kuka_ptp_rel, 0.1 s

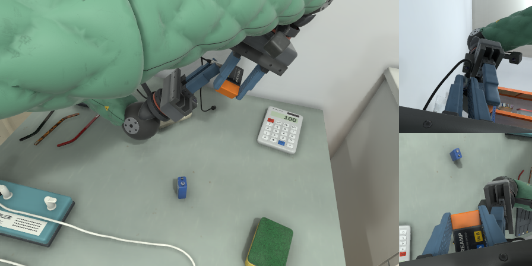R joints 79 16 -79 40 -87 105 -42, 993 -171 213, -40 11 -91, -84 36 41, 39. L joints 53 8 -79 60 -100 -67 148, 978 -120 226, 67 -22 71, -36 -93 4, 9. Torso joints 778. Camera 746 -542 533, 32 62 -72, 92 -38 9

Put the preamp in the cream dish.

R: GRIP(29.6)
L: GRIP(23.6)
